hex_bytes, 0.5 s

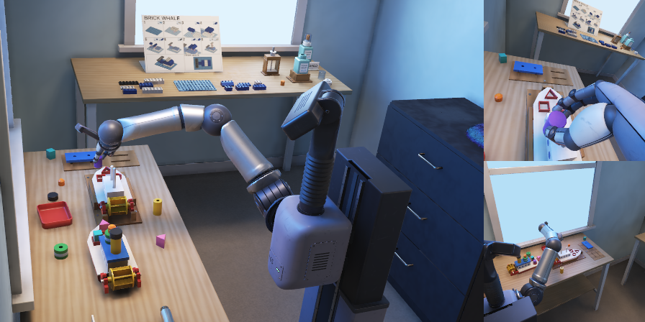R -349 874 1606, -44 89 15, 27 -2 96, 18, tips 13 23 104, 21 52 106, 5 54 105, -9 36 46. Base. Camera 1063, 5 46 89, 99 -11 0

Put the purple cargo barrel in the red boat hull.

81CCD58E56F07E69DCF67800800800800800800800800800800800800800800800
